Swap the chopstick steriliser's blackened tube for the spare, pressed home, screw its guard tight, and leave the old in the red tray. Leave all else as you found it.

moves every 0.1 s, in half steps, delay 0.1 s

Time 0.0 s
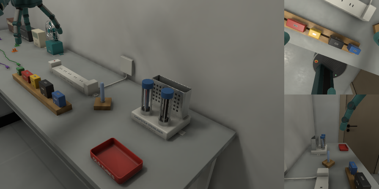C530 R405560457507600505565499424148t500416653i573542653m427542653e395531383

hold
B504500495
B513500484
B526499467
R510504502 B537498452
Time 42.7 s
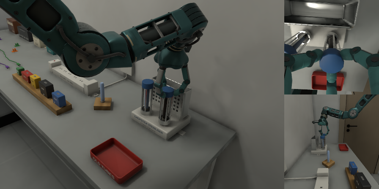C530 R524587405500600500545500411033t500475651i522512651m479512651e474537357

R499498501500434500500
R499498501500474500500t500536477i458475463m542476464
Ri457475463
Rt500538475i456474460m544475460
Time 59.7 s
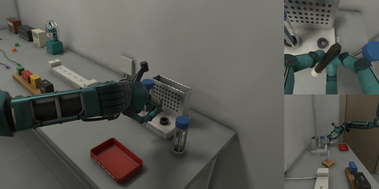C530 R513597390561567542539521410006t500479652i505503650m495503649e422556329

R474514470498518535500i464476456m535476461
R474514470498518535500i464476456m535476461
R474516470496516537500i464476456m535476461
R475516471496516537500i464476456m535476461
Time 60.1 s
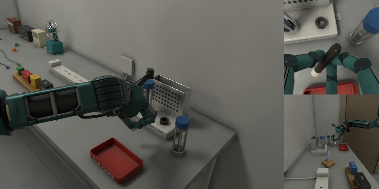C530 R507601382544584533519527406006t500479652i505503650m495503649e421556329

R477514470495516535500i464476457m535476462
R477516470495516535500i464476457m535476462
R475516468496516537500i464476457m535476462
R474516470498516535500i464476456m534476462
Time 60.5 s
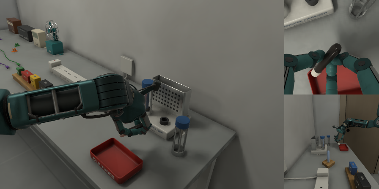C530 R501605375523594526500526404006t500479652i505503650m495503649e423556329

R475516468496516534500i464475456m534476462
R477516470495516535500t500541469i464475456m534476462
R477516470496516537500i464475457m534476463
R477516470496516537500i465475457m534476463
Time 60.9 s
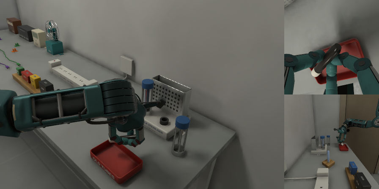C530 R495608368501598522482522404006t500479652i505503650m495503649e426556330

R475516471496516534500i465475457m534476463
R480514475496512528500i465475457m534476463
R485510481498510521500i465475457m534476463
R493504490i465475457m533476464
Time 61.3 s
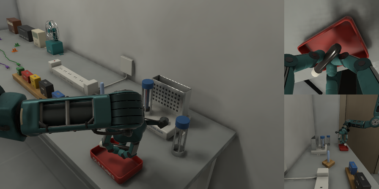C530 R489611363481596521468514406006t500479652i505503650m495503649e429556330

R497502497i465475457m533476464
R500500500499500501500i465475457m533476464
Ri465475457m533476464
Ri465475457m533476464
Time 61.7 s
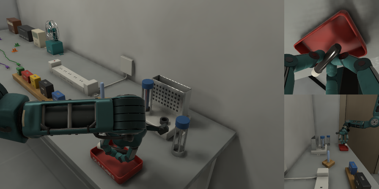C530 R488612361475594521464511407006t500479652i505503650m494503649e430556330

R500502500497498500500i465475458m533476465
R497506500491498503500i465475458m533476465
R494512500483500505500t500541468i465475458m533476465
R494524500486500505500i465475458m532476465
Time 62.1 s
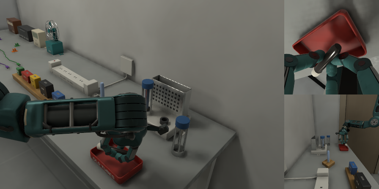C530 R488613361474595519465509407006t500479652i505503650m494503649e431556330

R497532500i465475458m532476465
R500534500499500501500i466475458m532476466
R500528500i466475458m532475466
R500520500i466475458m532475466
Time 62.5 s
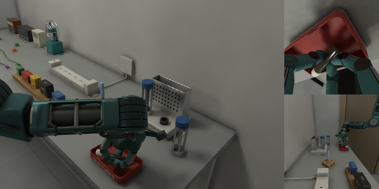C530 R487619361471595511465500406006t500479651i505503650m494503649e432556331

R500512500i466474458m532475466
Ri466474458m532475466
R500502500i466474458m532475466
Ri466474459m531475467
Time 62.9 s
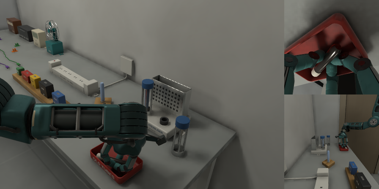C530 R487622361471595511465500406006t500479651i505503650m494503649e433556331

Ri466474459m531475467
Rt500526484
Rt500488499
Rt500478499
Rt500477498
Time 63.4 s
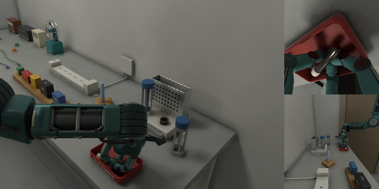C530 R487622361471595511465500406007t500477651i505503650m495503649e433556331

Rt500485500
Rt500504501
Rt500512502
Rt500512502
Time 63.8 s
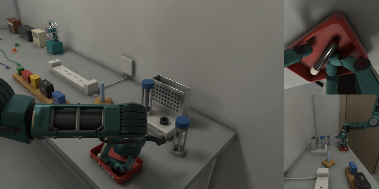C530 R487622361471595511465500406020t500457650i504502650m495503649e433556331

hold
hold
hold
hold
R498458504t500505500i493496492m503498496
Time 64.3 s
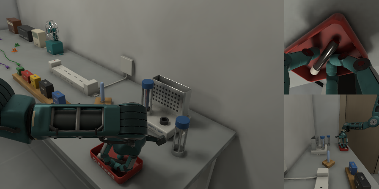C530 R487622361471595511465500406012t500468652i504502650m495503649e433556331

R498422513499498499500t500503500i521512503m479512503
R490426539499492496500i522512503
R481448567499488493500
R476464588500484492500
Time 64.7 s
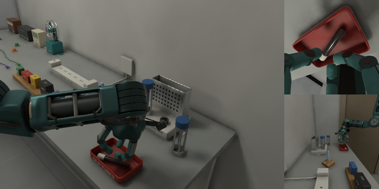C530 R486611364472596510467500406028t500472652i516509651m483510651e431556331

R476472597502482490500i503502500
R476474600500482489500
R474474601500482489500m501500500
R476474600502482490500
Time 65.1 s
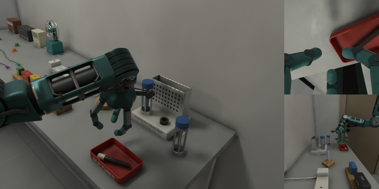C530 R481604384479598506479501402042t500472652i525515652m474515652e432556333

R476474600502482490500i499500500
R476476600502482490500
R473476600500482489500
R473478600500482489500
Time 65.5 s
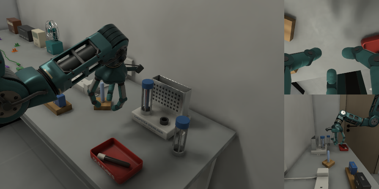C530 R476598406486599503493502400041t500471652i525514652m475514652e437555340

R470482600500482489500
R470490600500482489500
R470496597499482487500
R475498578499486490500
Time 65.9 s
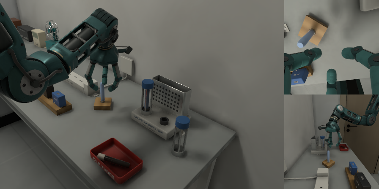C530 R469595427494600501507501400041t500471652i525514652m475514652e441552354

R481498556499492493500
R491498528502496496500
R497500508
hold
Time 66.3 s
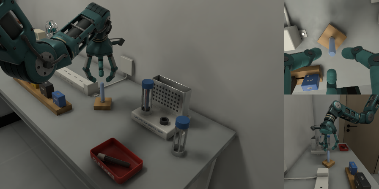C530 R465595440500600499515499401041t500471652i525514652m475514652e442548363

hold
hold
hold
R501500501
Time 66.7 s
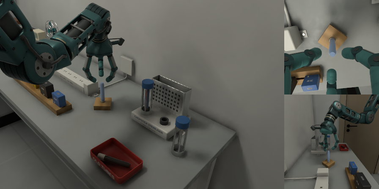C530 R465595440500600500515500401041t500471652i525514652m475514652e441548363

hold
R501498499
hold
hold
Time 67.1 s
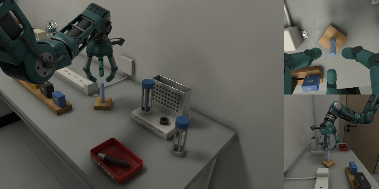C530 R466595440500600500515500401041t500471652i525514652m475514652e442548363

R501522499t500503500i498499500m502499500
R500544497t500508500i493496500m506496500
R500550497t500512500i490494500m510494500
R500542500500500500500t500512500i490494500m510494500
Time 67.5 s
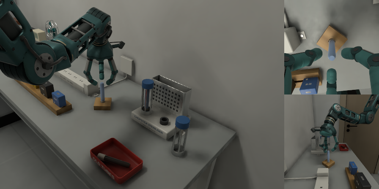C530 R466599440500600500515500401036t500474652i523513652m477513652e441549362

R500526500i490494500m510494500
R500512500t500505500i496498500m504498500
Rt500503500i496498500m504498500
Rt500515492i482490488m518490488
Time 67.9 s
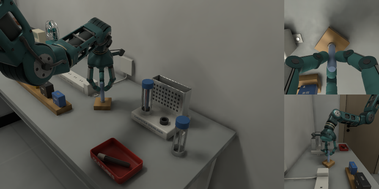C530 R466605440500600500515500401014t500485653i513508653m487508653e441549362

Rt500528481i466481471m533481472
Rt500531477i463478464m537479465
R500496500t500528481i466480469m534480470
R501474499t500529479i464479466m536479467
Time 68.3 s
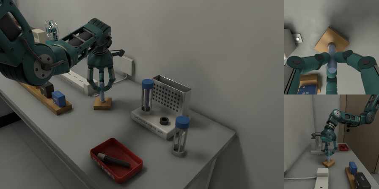C530 R466605440500600500515500401009t500489651i511507651m489507651e441549362

R507452493t500530477i462478463m538478463
R526448475t500531477i462478462
R547458456499498501500
R563470441t500531477i461478461m539478462
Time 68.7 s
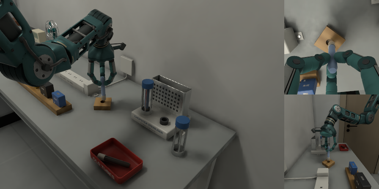C530 R468598438500600500515500401008t500489651i511506651m489507651e442549361

R571476433
R574478430497500500500
R574476430497498500500
R574476430
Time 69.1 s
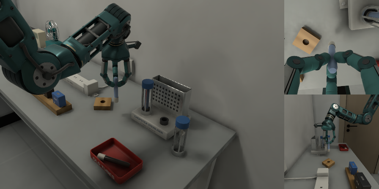C530 R483592424500600500516500401008t500489651i511506651m489507651e447550356

R574476430497498500500
R574478430
R576480434
R579490450499500501500
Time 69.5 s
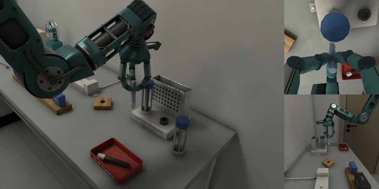C530 R499587409500600499517499401008t500489651i511506651m489507651e454549352

R581504473499498501500
R582522500
R576534519499498499500
R553532519
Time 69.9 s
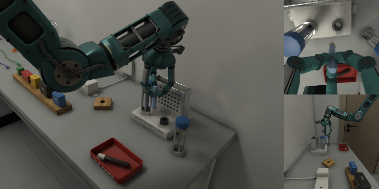C530 R516587402498600498518499402008t500489651i511506651m489507651e465544353

R528524512
R510512505
hold
hold
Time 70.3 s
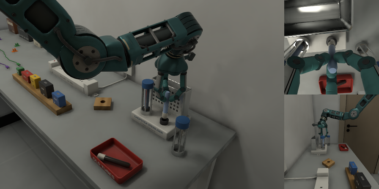C530 R524593405499600498519498402008t500489651i511506651m489507651e471539356

hold
R499506501503500497500
R497512500504500496500i461478461m539479461
R499514499
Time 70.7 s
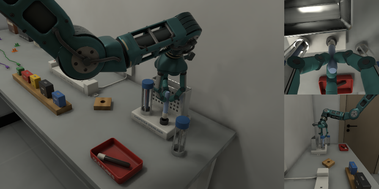C530 R524593405500600498518498402008t500489651i511506651m489507651e470540355

R501512499
R500512500
R500512500i460478460m539479461
R500508500t500531476i460478459m540479460
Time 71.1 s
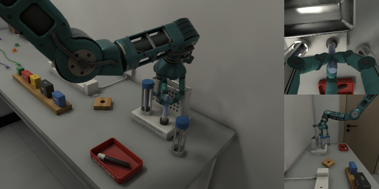C530 R524596405501600500518500402008t500489651i511506651m489507651e469541355

hold
Ri460478459m540479460
Ri460478459m540478460
R500502500t500533474i458477455m541478456
R500510500t500534473i457477453m542477454
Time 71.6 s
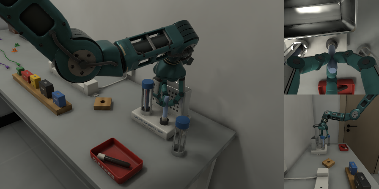C530 R524597405501600500518500402008t500489651i511506651m489507651e469541355

R500516500t500534472i457477452m542477453
R500520500i457477452m542477453
R499526499i457477453m542477454
R497534497t500534473i457477453m542477455
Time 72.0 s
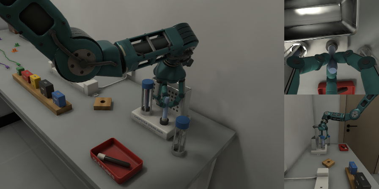C530 R524599405502600500518500402008t500489650i511506651m489506650e470541355

R499538499t500535472i458476454
R499540499
hold
hold
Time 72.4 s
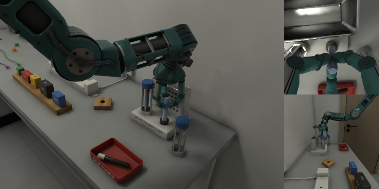C530 R524599405503600501518500402008t500490650i511506650m489506650e470540355

R499524499
R499510499
R499502499
R499496499
R499496499
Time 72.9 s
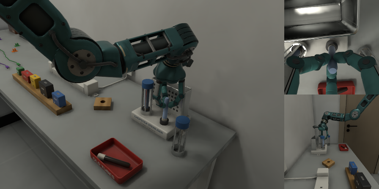C530 R524599405501600500519500402008t500489650i511506651m489506650e469541355

hold
hold
R500496500
Rt500528480i465480468m535480469
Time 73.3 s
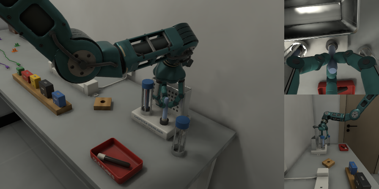C530 R524599405501600500519499402008t500489650i511506651m489506650e469541355

R500498500t500510495i486492492m514492492
R500500500t500499500i500500501m501500500
Rt500499500i501500500m499500500
Rt500499499i501501499m499501499
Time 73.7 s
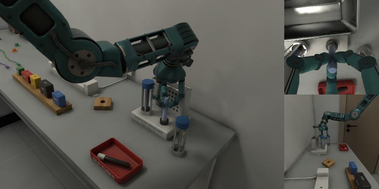C530 R524598405501600500518500402010t500488651i512507652m488507651e469541355

R500504500t500499499i501501499m499501499
Rt500494500i505503500m496502500
Rt500485501i512507501m489507501
Rt500485502i512507501m487508501
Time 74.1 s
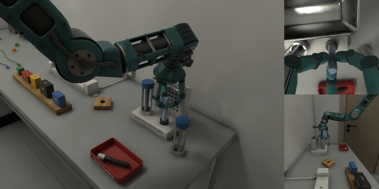C530 R524599405501600500518500402016t500485650i514508651m485508651e469541355

Rm491505501
hold
R502480496t500496500i504502500m497502500
R506446489500498500500t500491500i508504500m492504500
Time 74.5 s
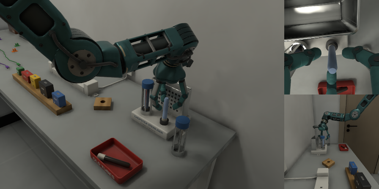C530 R524599405501600500518500402043t500471652i526515652m474515652e469541355

R517434468501496501500t500491500
R527446441501492501500
R532470420501488501500m497502500
R532490409499488501500
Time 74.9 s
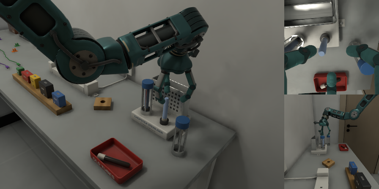C530 R527587398501600501522500402060t500462652i533519652m467519652e472540352

R525502416499490501500
R518506434499492501500
R510504461499494501500
R505502485
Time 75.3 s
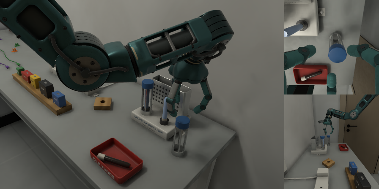C530 R533587381500600501529501404062t500461652i533519652m466520652e475540345

R500500497
hold
hold
R500520500t500505500i496498500m504498500
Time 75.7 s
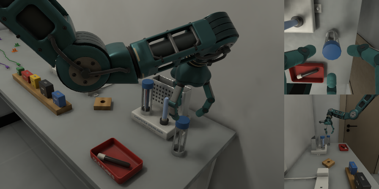C530 R533587379500600500530500405062t500461652i533519652m466520652e476539344

R500536500
R500538500t500505500i496498500
R500532500t500505500i496498500m504498500
R500526500t500505500i496498500m504498500
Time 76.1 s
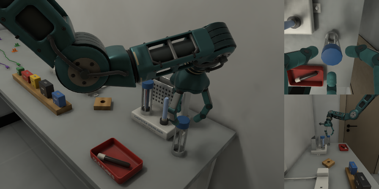C530 R533592379500600500530500405053t500466652i530517652m469518652e475540344

R500518500t500505500i496498500
R500510500t500505500i496498500m504498500
Rt500505500i496498500m504498500
Rt500505500i496498500
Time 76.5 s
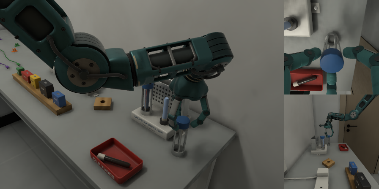C530 R533597379500600500530500405043t500472652i526515652m473516652e475540344

Rt500505500i496498500m504498500
R501492501t500499500i500500499m504498500
R501456510t500508497i490494496m509495497
R501414524t500524488i470483482m529484483
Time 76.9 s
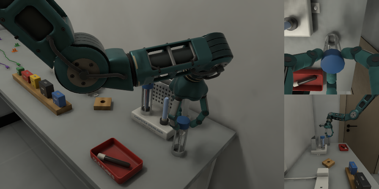C530 R533596379500600500530500405038t500475653i524514653m476514653e475540344

R500398538500498500500t500532482i462478474m536479474
R501398548500498503500t500534479i460477469m539477469
R503400555t500536476i457475464m542476465
R498406557t500539473i455474458m545474459
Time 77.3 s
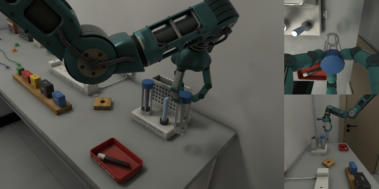C530 R533576386499600500531500405033t500477652i522513652m478513652e479536348

R480428560500494500500
R461454561500490500500
R455478554501490499500i455474459
R458494543500492497500
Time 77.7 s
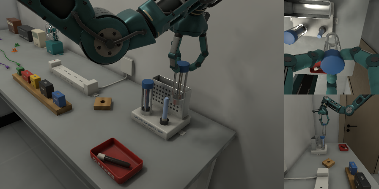C530 R531562397499600500534500406033t500477651i522513651m478513651e482531357

R474502522
R493502507500498500500
hold
R501500499501500501500
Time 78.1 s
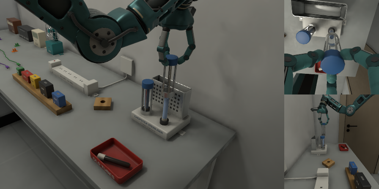C530 R524560405501600500538499407033t500477651i522513651m478513651e479532360

hold
R500504500
R499526499500496500500
R499548499500490500500
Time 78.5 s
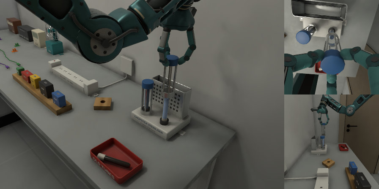C530 R524561405500600500538500408033t500477651i522513651m478513651e479532359

R499554499500478500500
R500550500500468500500
R500554500500464500500t500535478i458476465m542476465
R500558500500462500500t500532481i461478470m539478470
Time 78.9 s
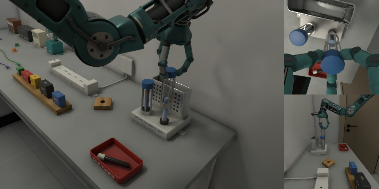C530 R524571405500600500552500414033t500477651i522513651m478513651e478533359

R500552500500462500500t500530483i463479473m537479473
R500542500500464500500t500533479i459477467m541477467
R500532500500472500500t500537476i456475462m544475462
R500524500501480499500t500538474i455474459m545474459
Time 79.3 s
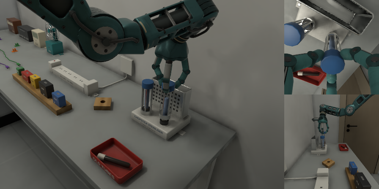C530 R524583405500600500573500432033t500477651i522513651m478513651e480531360

R499518499500490500500t500536476i456475462m543475462
R499512499500496500500t500532481i461478470m539478470
Rt500528484i465480475m535480475
R500500497t500530483i463479473m536479473
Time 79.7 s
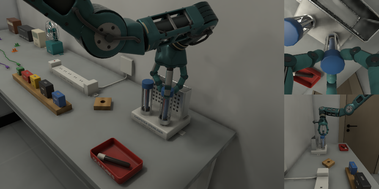C530 R523587404500600500579500439033t500477651i522513651m478513651e480530361

hold
hold
R501502499500502500500t500535477i457476464m542476465
R501502499500512500500t500539473i455474458m545474459
R503502497500550500500i455474459
